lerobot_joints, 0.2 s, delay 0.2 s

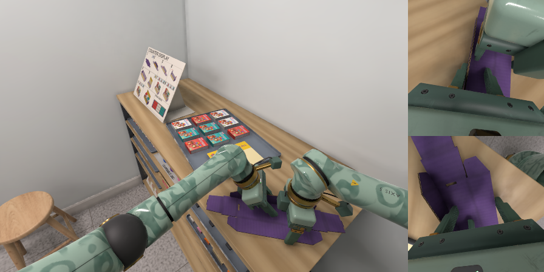R joints 70 40 -76 105 -148 109 123, 465 -182 13, 2 0 -100, -99 10 -2, 81. L joints 56 -7 -47 62 85 -88 -26, 513 -147 18, -4 -64 -77, -100 9 -2, 38. Torso joints 313. Base. Head 7 36. Camera 161 11 514, 80 10 -59, 12 -99 0
{"right_j1.pos": 70.3, "right_j2.pos": 40.4, "right_j3.pos": -76.4, "right_j4.pos": 104.8, "right_j5.pos": -147.8, "right_j6.pos": 109.3, "right_j7.pos": 122.6, "right_grip.pos": 74, "left_j1.pos": 55.7, "left_j2.pos": -7.3, "left_j3.pos": -47.1, "left_j4.pos": 61.8, "left_j5.pos": 85.3, "left_j6.pos": -87.9, "left_j7.pos": -26.1, "left_grip.pos": 35, "t1.pos": 313.4, "forward.pos": 0.0, "left.pos": 0.0, "turn_left.pos": 0.0, "pan.pos": 6.9, "tilt.pos": 36.5}

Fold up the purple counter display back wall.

{"right_j1.pos": 70.6, "right_j2.pos": 40.1, "right_j3.pos": -76.1, "right_j4.pos": 104.2, "right_j5.pos": -148.2, "right_j6.pos": 109.0, "right_j7.pos": 122.9, "right_grip.pos": 73, "left_j1.pos": 55.6, "left_j2.pos": -7.7, "left_j3.pos": -47.4, "left_j4.pos": 61.4, "left_j5.pos": 86.4, "left_j6.pos": -88.8, "left_j7.pos": -26.0, "left_grip.pos": 33, "t1.pos": 312.9, "forward.pos": -0.1, "left.pos": 0.0, "turn_left.pos": 0.0, "pan.pos": 6.9, "tilt.pos": 36.5}
